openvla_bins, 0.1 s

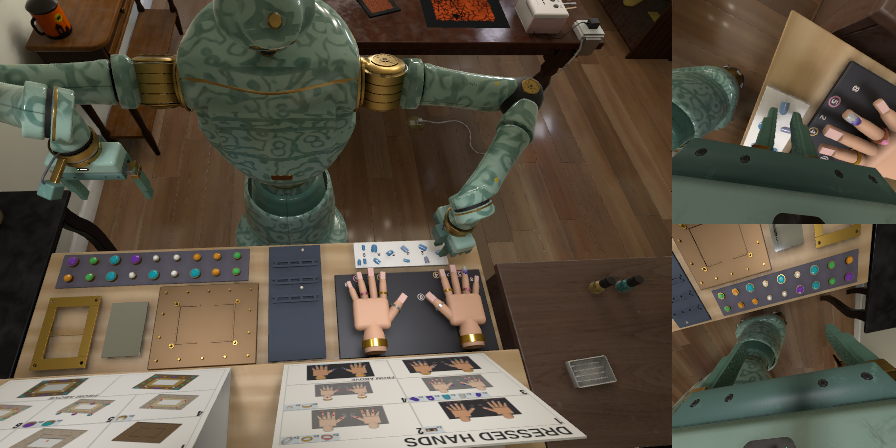R -421 -61 730, -5 47 88, -100 2 -7, 110. L 265 59 959, -5 47 88, 27 86 -45, 20. Base. Camera 1682, 5 -47 -88

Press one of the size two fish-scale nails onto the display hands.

128 128 128 128 128 128 255 128 128 128 128 128 128 45 128 128 128
